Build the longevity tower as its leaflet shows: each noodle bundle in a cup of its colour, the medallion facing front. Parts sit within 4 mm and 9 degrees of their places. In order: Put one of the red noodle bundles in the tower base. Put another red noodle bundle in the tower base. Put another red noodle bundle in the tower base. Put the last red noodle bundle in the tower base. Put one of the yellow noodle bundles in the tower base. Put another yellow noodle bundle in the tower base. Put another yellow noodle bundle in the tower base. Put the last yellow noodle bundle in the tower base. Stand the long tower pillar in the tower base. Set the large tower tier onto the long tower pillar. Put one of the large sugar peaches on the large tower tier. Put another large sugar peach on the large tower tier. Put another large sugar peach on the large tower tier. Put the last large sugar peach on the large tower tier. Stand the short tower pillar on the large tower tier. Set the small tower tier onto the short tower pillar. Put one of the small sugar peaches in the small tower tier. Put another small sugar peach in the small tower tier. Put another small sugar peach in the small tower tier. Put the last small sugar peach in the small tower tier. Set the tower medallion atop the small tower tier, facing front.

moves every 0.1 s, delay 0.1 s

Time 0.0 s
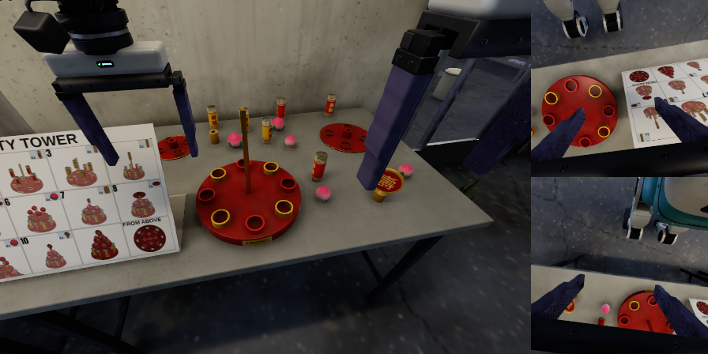C543 R544544300500600500401500483128e608483261 L449563333500600500401500483128e400508278 E490543

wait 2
R502499503501503501500
R504497507502507503500
R506495511503511505500
R509493515504515506500e510505489
R513492520504519508500e512507486
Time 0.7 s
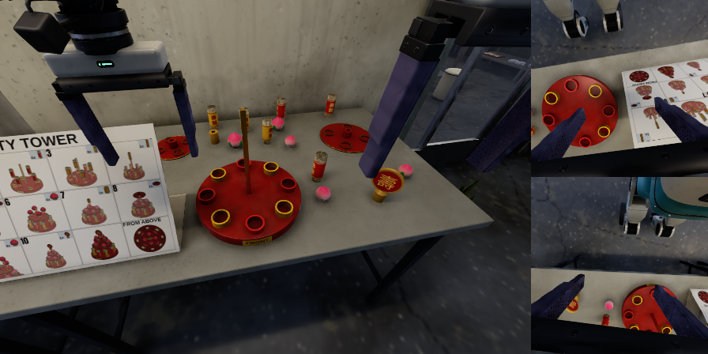C543 R545543303496600503400496493128e610485259 L449563333500600500401500483128e400508278 E490543

R517491523505522510500e515511485
R521490526505525512500e517515484
R524489528505528514500e519518484
R528490530504531515500e520521485
R531492531503532518500e520524485
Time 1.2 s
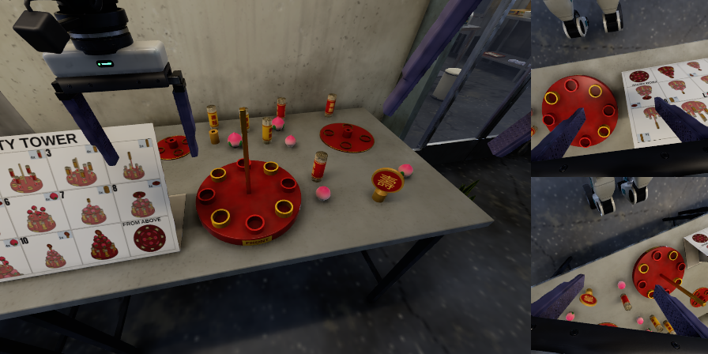C543 R556538316479596518410474536128e619492251 L449563333500600500401500483128e400508278 E490543

R534494532502533520500e520528486
R536498532500533521500e519532489
R536503532498533522500e517534493
R534507533497532523500
R530511534496531524500
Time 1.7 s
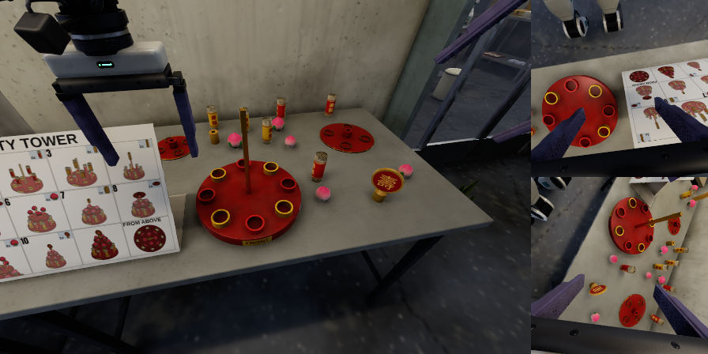C543 R575536334461584538465448578128e630509245 L449563333500600500401500483128e400508278 E490543

R526516535494529524500e510536505
R520520535492526523500e507535512
R512524535491524523500e504532517
R505525535490522522500e502530518
R498524535490519520500e500526522
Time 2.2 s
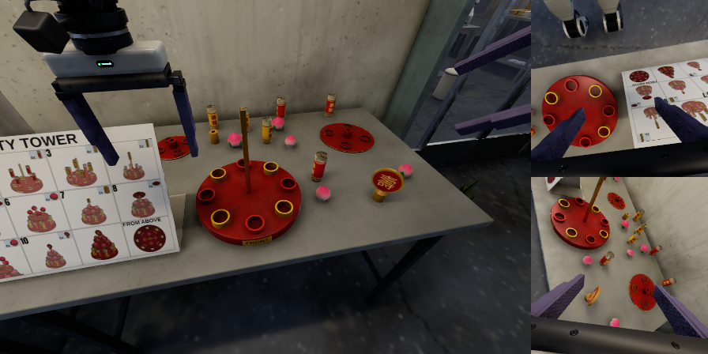C543 R588545353450568553534459585128e635529249 L449563333500600500401500483128e400508278 E490543

R492524534490517517500e496523524
R488522533490515515500e494518524 Le500501500
R484520531491513514500e493513524
R481516530492512512500e492511526
R480516526492510509500e492507523
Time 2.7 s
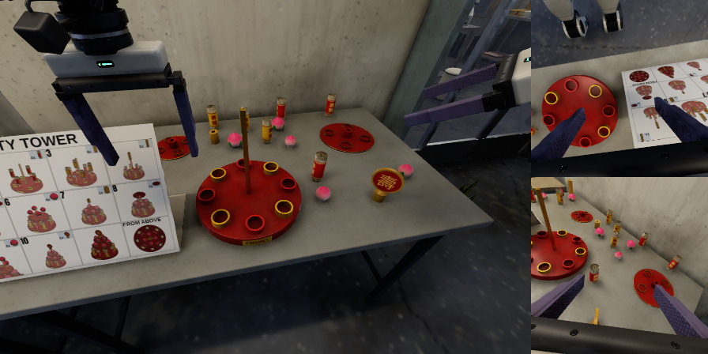C543 R583558371445561557568492573128e633541263 L449563333500600500401500483128e400508278 E490543

R481511523493509508500e492503520
R482509520495508506500e492501518
R484507517496506504500e493499515
R486505513497505504500
R489503510497504503500
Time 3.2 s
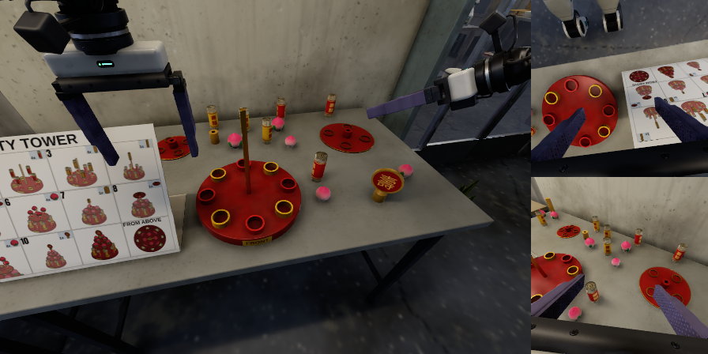C543 R573564384445560558578511561128e628543274 L449563333500600500401500483128e400508278 E490543

R493502507
R496501505499501501500
hold
hold
hold
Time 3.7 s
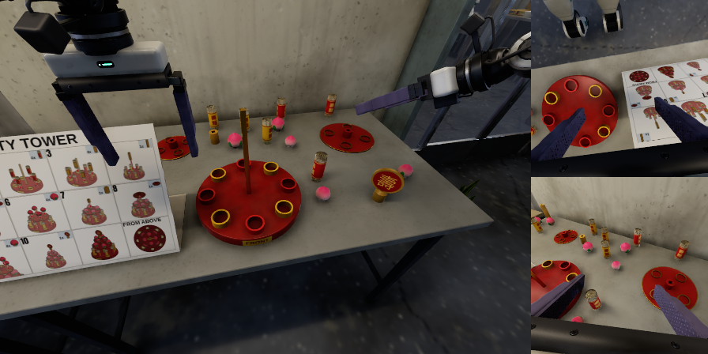C543 R569565388446560558580516558128e626544278 L449563333500600500401500483128e400508278 E490543

R499499496500500499500
R498496485498499497500e505492493
R498493469495497494500e508488488
R500492453492495491500e509489485
R505495441490496487500e509490480
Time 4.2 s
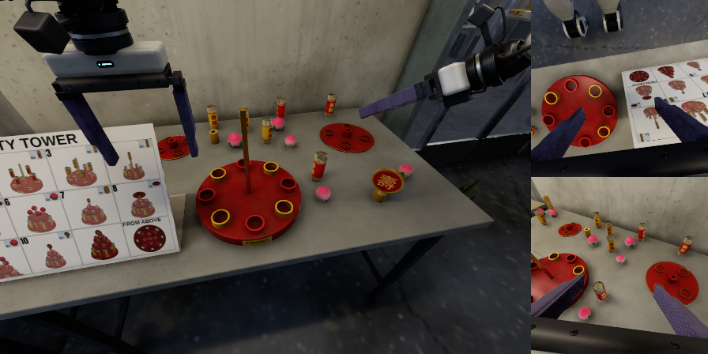C543 R568563378448567554579514559128e628541275 L449563333500600500401500483128e400508278 E490543

R512498436489498485500e509491476
R517501436489500484500e508493476
R519503443491501485500e507496478
R517504455493502488500e505498483
R513504471494502492500
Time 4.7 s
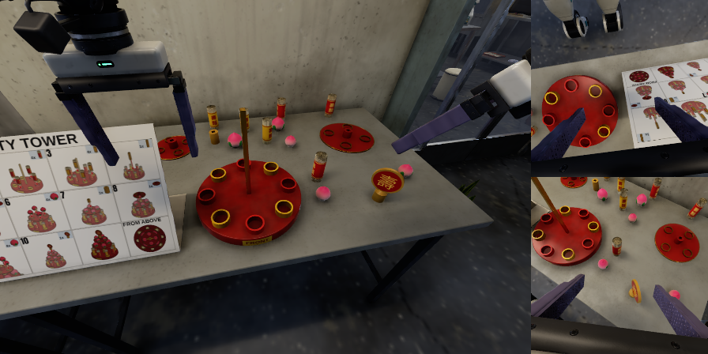C543 R576563345469586541582502558128e633537262 L449563333500600500401500483128e400508278 E490543

R506502487
R501501497
hold
R500500500
hold
L500492500500499500500
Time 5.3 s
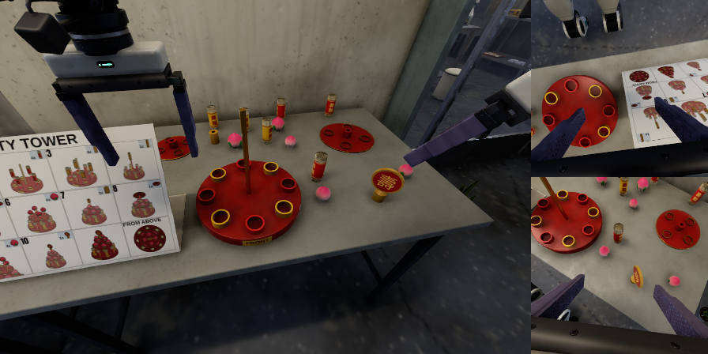C543 R578564340474589537582500557128e634537259 L449563333500600500401500483128e400508278 E490543

L499482499500498500500
L496481494500493500500
L493487488500486500500
L490491485500483500500
L489493484500482500500
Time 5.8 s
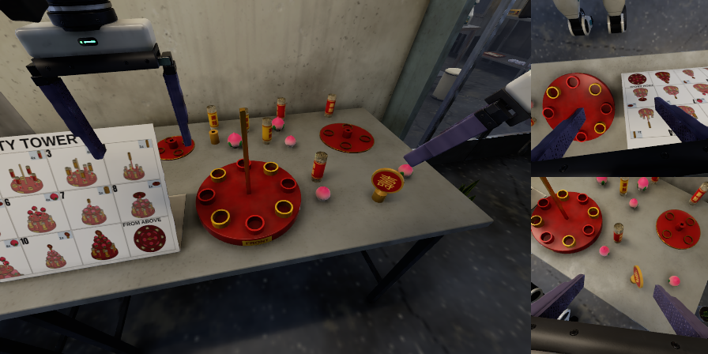C543 R578564340474589537582501557128e634537259 L448556330500600500404500472128e399505275 E490543

L490494484500482500500
L490494484499483500500e489493485
R500500500500500499500 L489494484499483500500
L489494483500482500500
L489495483500482500500
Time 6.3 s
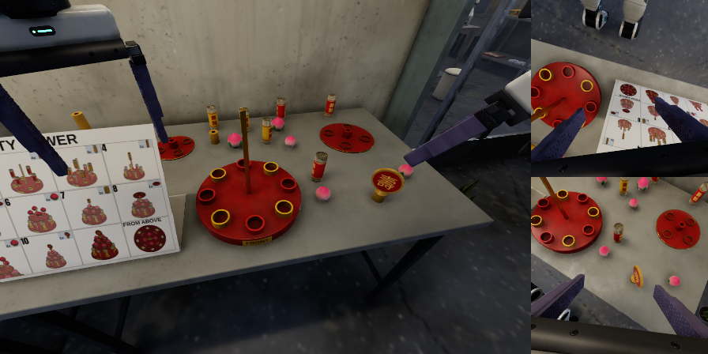C543 R578564340474589537582500557128e634537259 L442552321500600500419500441128e392502267 E490543

L489495483499483500500
L489495484499483500500
L489495484500482500500
L489495483500482500500
L490495483499483500500
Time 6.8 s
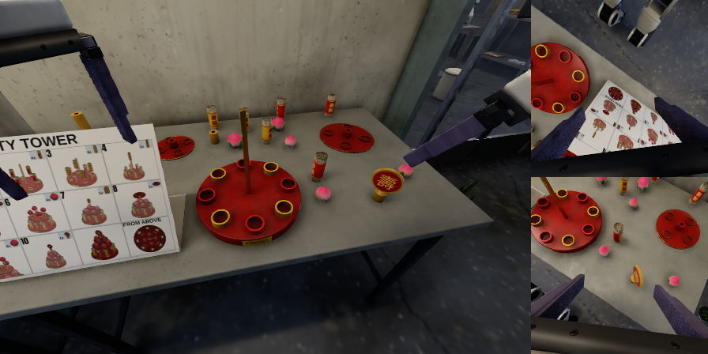C543 R578564340474589537582500557128e634537259 L435550312500600501445501417128e385501259 E490543

L490495484499483500500e492497484
L489495484500482500500e492497482
L489495483500482500500e492499483
L489495483499483500500e492500484
L489496484499483500500
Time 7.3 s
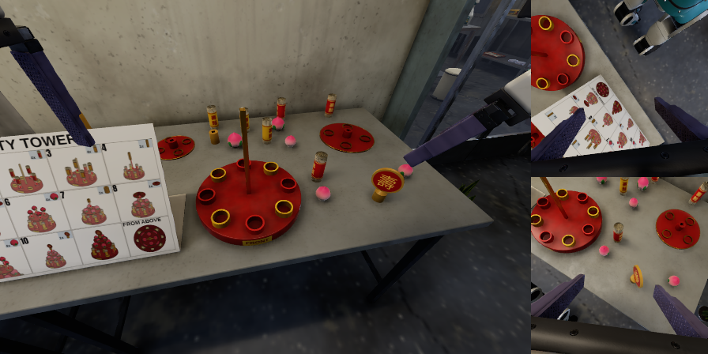C543 R578564340474589537582500557128e634537259 L429547303500600501476501403128e380500250 E490543

L489496484500482500500
L489495483500482500500
L489495483499483500500
L489496483499483500500
L489496484500482500500
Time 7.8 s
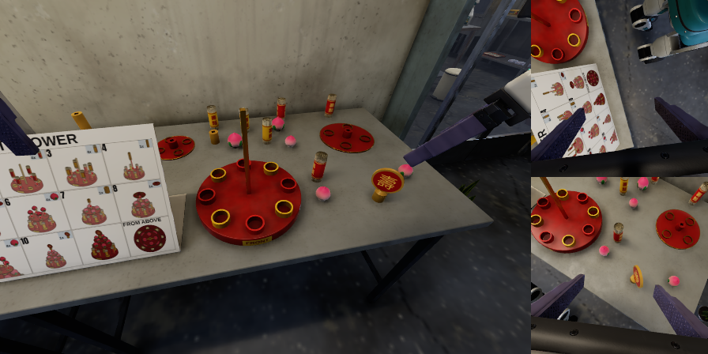C543 R578564340474589537582500557128e634537259 L423544293500600500511500401128e375502241 E490543

L489496484500482500500
L489497483499483500500
L489497483499483500500e495503483
L489497483500482500500
L490498485500484501500
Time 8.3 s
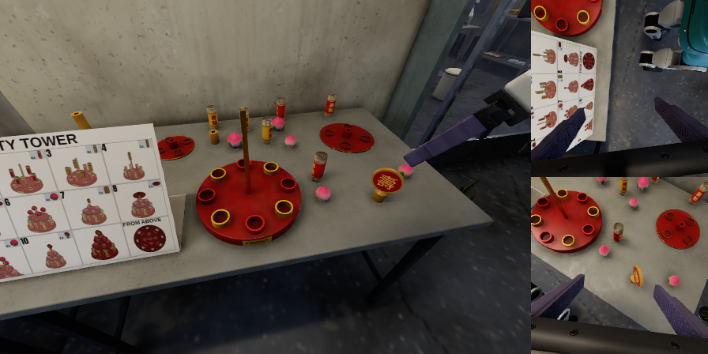C543 R578564340474589537582500557128e634537259 L417542284501600500544500410128e372505232 E490543

L492500487499487501500
L495504491499490500500
L497508495500494500500
L498508498
hold
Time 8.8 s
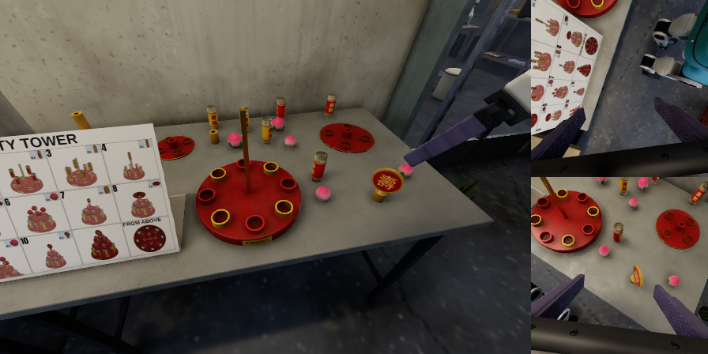C543 R578564340474589537582500557128e634537259 L413544278500600500563500423128e369508226 E490543

hold
L500500500500500500500
L500500500 B501500506
B504500519
B508500535
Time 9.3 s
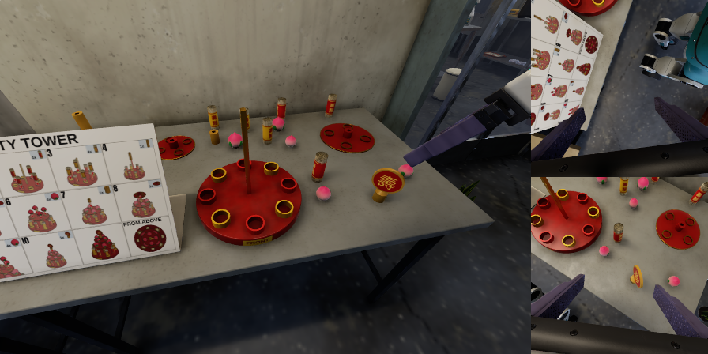C543 R578564340474589537582500557128e634537260 L413544278500600500564500423128e369509226 E490543

R499500501 B511501549
R498500501 L499500500 B514501559
B515501565
B515501566
B514501563
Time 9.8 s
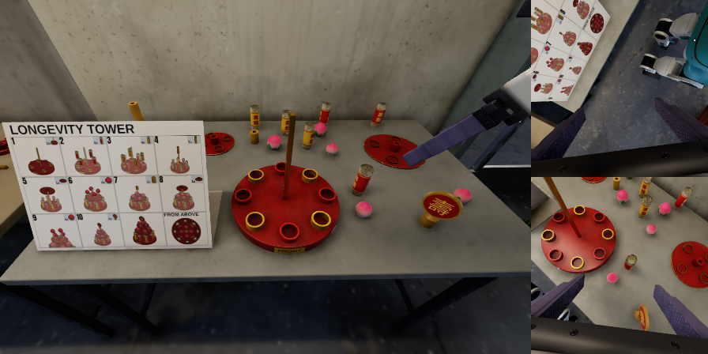C543 R578564340474589537582500557128e634537260 L413544278500600500564500423128e369509226 E490543

R500500500 B512500555
B509500543
B506500528
R502500499 B503500512
R502500499 L501500501 B508500502
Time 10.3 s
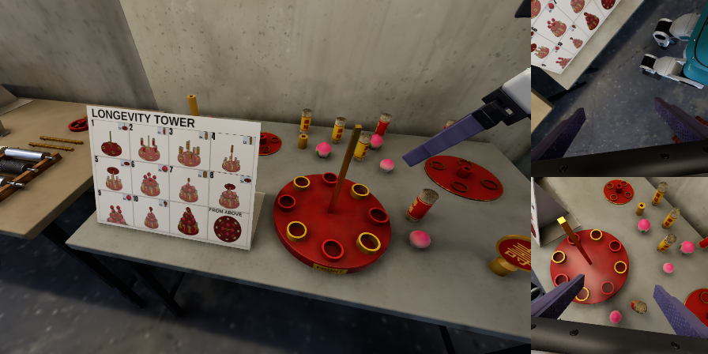C543 R578564340475589537582500557128e634537260 L413544278500600500564500423128e369509226 E490543

B522500499
B537500499
B548500500
B552500501
B549500500
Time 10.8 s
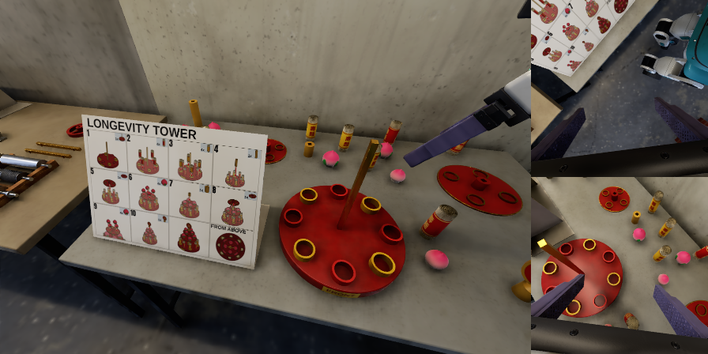C543 R578564340474589537582500557128e634537259 L413544278500600500564500423128e369509226 E490543

L500500499 B539500500
B525500500
B509500499
B503500490
B506500475
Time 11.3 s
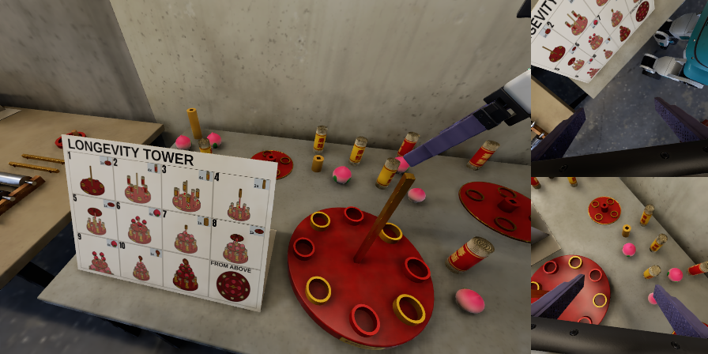C543 R578564340475589537582500557128e634537259 L413545278500600500564500423128e369509226 E490543

R501500500 L501500502 B513500459
B519499446
R501500500 B523499438
B523499434
L500500501 B522499435
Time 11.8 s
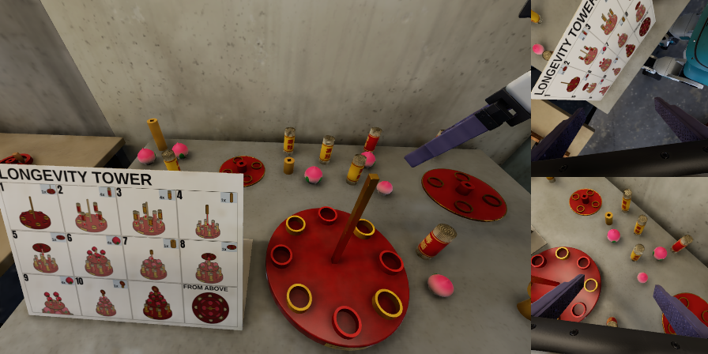C543 R578563340475589537582500557128e634537259 L413544278500600500564500423128e369509226 E490543

B520499442
B517499452
L500500499 B512499465
B506500481
R499500500 L499500498
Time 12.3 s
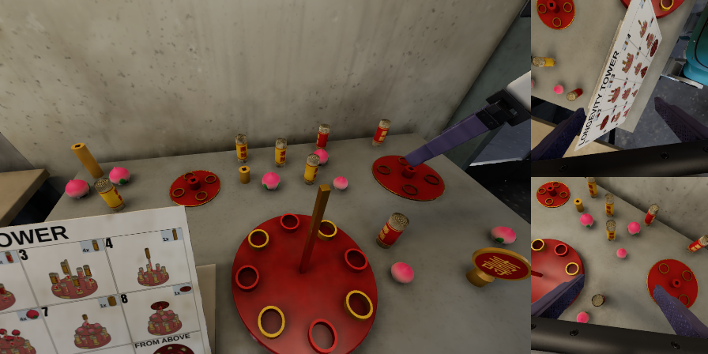C543 R578564340474589537582500557128e634537259 L413544278500600500564500423128e369509226 E490543

hold
hold
hold
hold
hold
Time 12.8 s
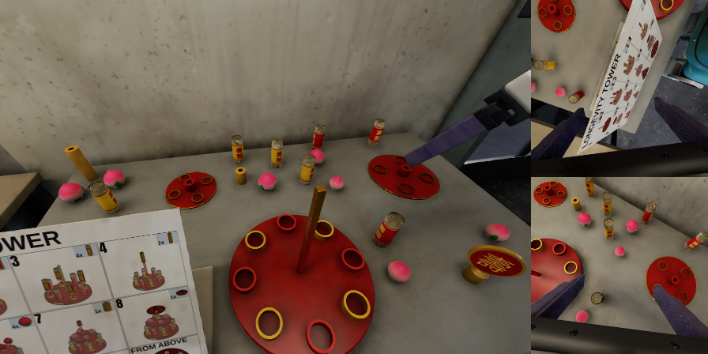C543 R578564340474589537582500557128e634537259 L413545278500600500564500423128e369509226 E490543

R498491498500499500500
R496486494500497500500
R490507486500493500500
R484533478500488500500
R483545476500486500500
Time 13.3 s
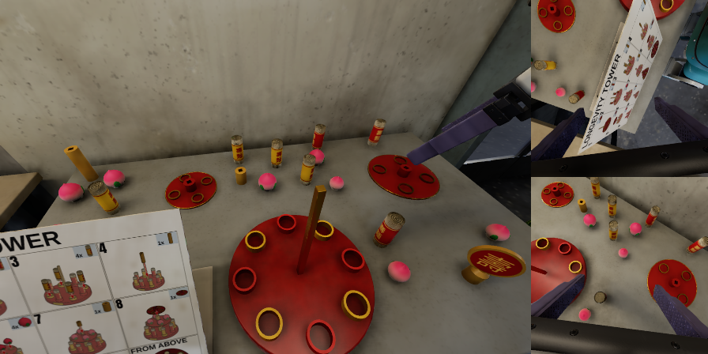C543 R576563337472589536579500561128e634537259 L413545278500600500564500423128e369509226 E490543

R485547479500486501460
R489543485500487501460
R494537490500490500460
R497529495500493500500
R499520498500496500460
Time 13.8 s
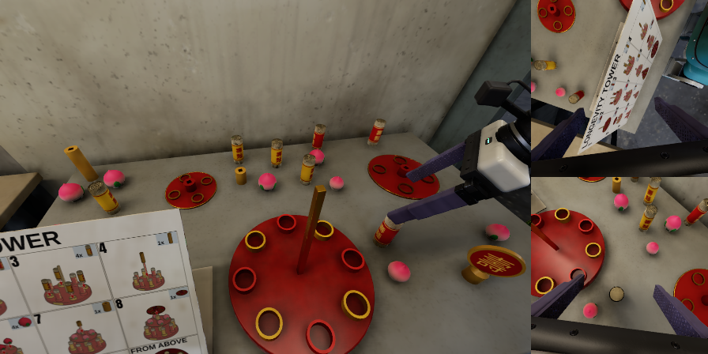C543 R569587327465589528562500579122e636538248 L413545278500600500564500423128e369509226 E490543

R500511500500499500462
R500503500
hold
hold
hold
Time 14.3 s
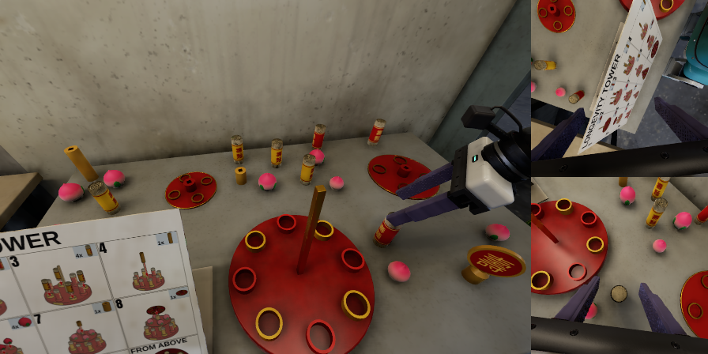C543 R568592327463589527559500581063e636538247 L413545278500600500564500423128e369509226 E490543

hold
R502512501
R503525502
R502532501499500500500
R501533500
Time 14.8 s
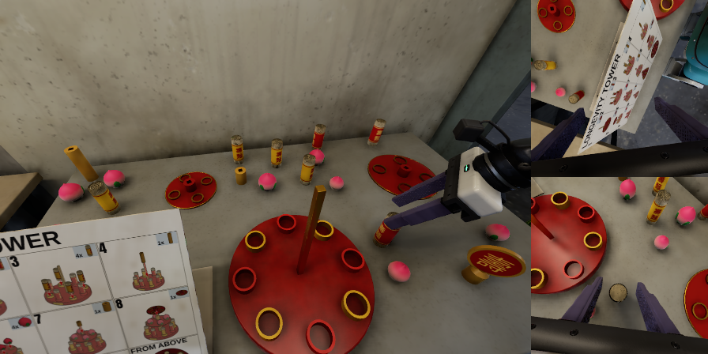C543 R569599327463589527559500581062e636538247 L413545278500600500564500423128e369509226 E490543

R500528500
R500520500501500500460
R500511500501500500460
R500505499500500500460
R500501500
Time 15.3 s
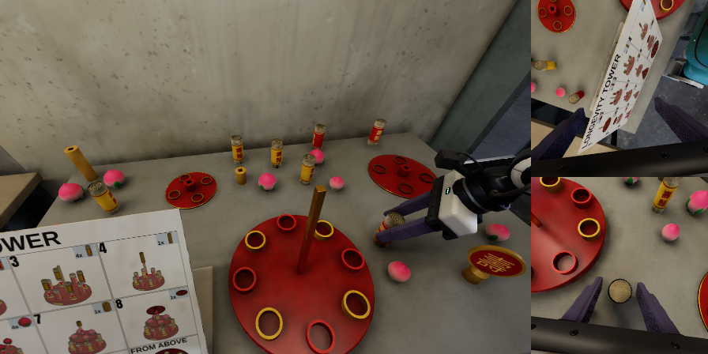C543 R569611327463589527559500581062e636538248 L413545278500600500564500423128e369509226 E490543

R500500501500500500460
R500499500500500500465
R500499500
hold
hold
R500500500
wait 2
R499488500
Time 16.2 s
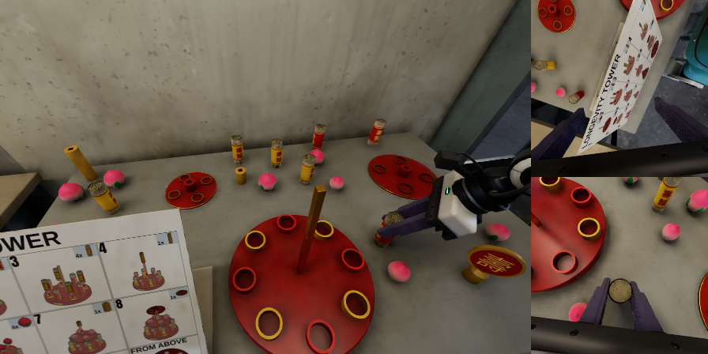C543 R569611327463589526559500581035e636538248 L413545278500600500564500423128e369509226 E490543

R496476500500499500500
R485471501500497500500
R471470503500495500500
R461475504500494500500
R456483504499494500500
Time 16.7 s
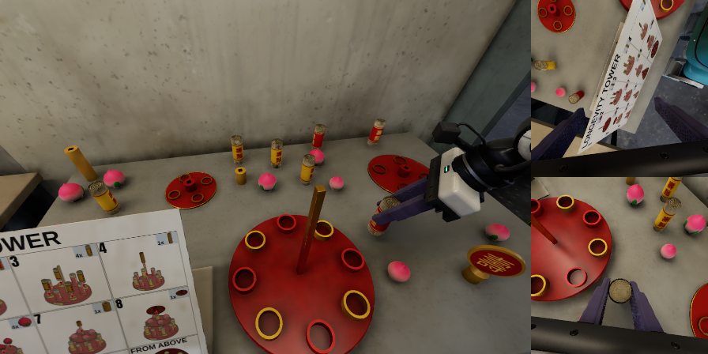C543 R560598328462589525554500584035e635538253 L413545278500600500564500423128e369509226 E490543

R453488505500494500500e487503544
R453491505500494501500e483500544
R452493504500494501500e479499544
R452495505501494501500e476500542
R452495505501495500500
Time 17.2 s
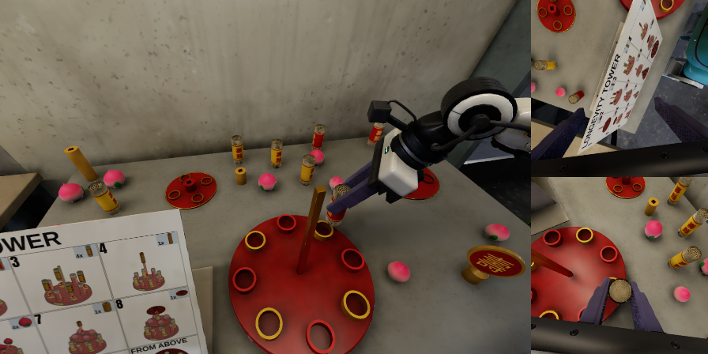C543 R534592331460589519544500590035e626540277 L413545278500600500564500423128e369509226 E490543

R454496504500495500500
R459499504500495501500
R466501504500496501500
R478506502501497501500
R490510501
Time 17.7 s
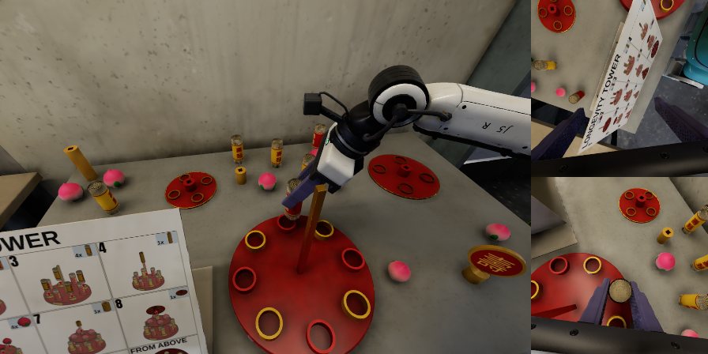C543 R511591333458589516536500593035e611540297 L413544278500600500564500423128e369509226 E490543

R497507499
R499502500500500500500
hold
hold
R500504499
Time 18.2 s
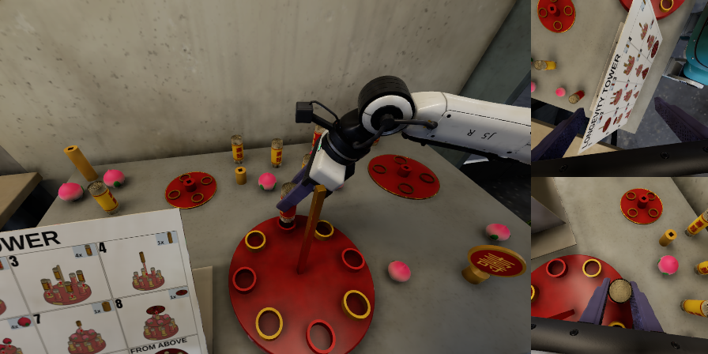C543 R510594333457589516535500594035e609541298 L413544278500600500564500423128e369509226 E490543

R500509499
R500511499
R500511500
R500511500
R500511499
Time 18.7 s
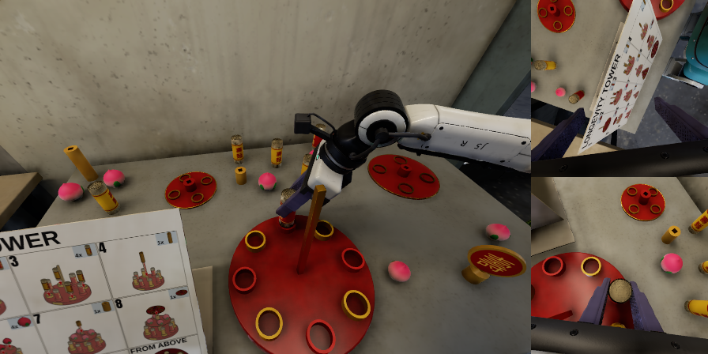C543 R509599333457589516535500594035e609543298 L413544278500600500564500423128e369509226 E490543

R500509500
R500506500
R500503500
hold
hold
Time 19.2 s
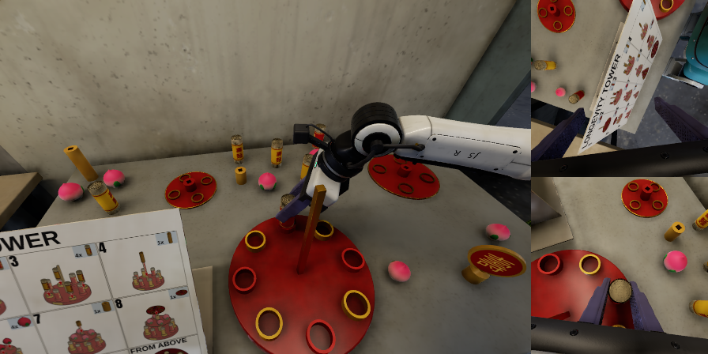C543 R509603333457589516535500594035e609545298 L413544278500600500564500423128e369509226 E490543

R500500500500500500517
hold
hold
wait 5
R500487500
R501473501500501500500e500485501
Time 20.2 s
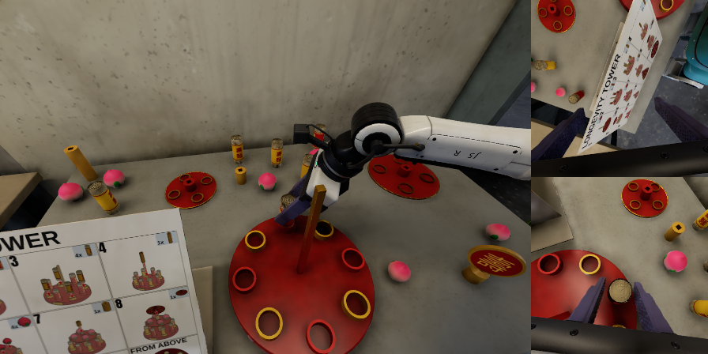C543 R509603333457589516535500594052e609545298 L413544278500600500564500423128e369509226 E490543

R502461505500505501500
R503453510501509503511
R506453518501510504500
R509458527501510503500
R513469537502510503500
